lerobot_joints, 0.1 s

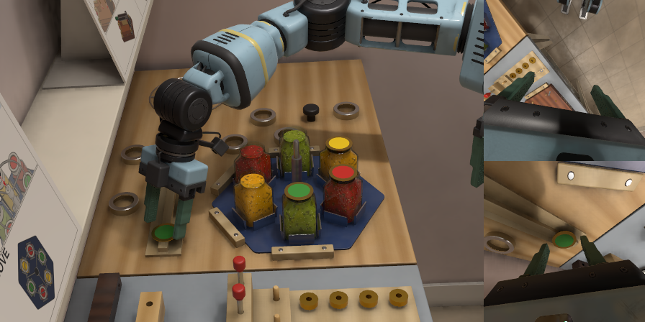R joints -51 119 66 66 101 -59 -3, 627 -535 38, 34 3 -94, -10 99 0, 61. L joints 143 7 -85 88 -66 98 -96, 431 -32 252, 0 0 -100, 0 100 0, 110. Torso joints 389. Base. Camera 1119 285 805, -52 -64 -57, -74 66 -6
{"right_j1.pos": -50.6, "right_j2.pos": 118.9, "right_j3.pos": 66.3, "right_j4.pos": 66.5, "right_j5.pos": 101.5, "right_j6.pos": -59.4, "right_j7.pos": -2.8, "right_grip.pos": 55, "left_j1.pos": 143.0, "left_j2.pos": 7.4, "left_j3.pos": -85.0, "left_j4.pos": 88.0, "left_j5.pos": -65.6, "left_j6.pos": 98.4, "left_j7.pos": -96.4, "left_grip.pos": 100, "t1.pos": 389.2, "forward.pos": 0.0, "left.pos": 0.0, "turn_left.pos": 0.0}

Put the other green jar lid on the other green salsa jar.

{"right_j1.pos": -51.1, "right_j2.pos": 119.5, "right_j3.pos": 64.3, "right_j4.pos": 66.1, "right_j5.pos": 102.7, "right_j6.pos": -57.2, "right_j7.pos": -3.2, "right_grip.pos": 55, "left_j1.pos": 142.9, "left_j2.pos": 7.4, "left_j3.pos": -85.0, "left_j4.pos": 88.0, "left_j5.pos": -65.6, "left_j6.pos": 98.4, "left_j7.pos": -96.4, "left_grip.pos": 100, "t1.pos": 389.6, "forward.pos": -0.1, "left.pos": 0.0, "turn_left.pos": 0.0}
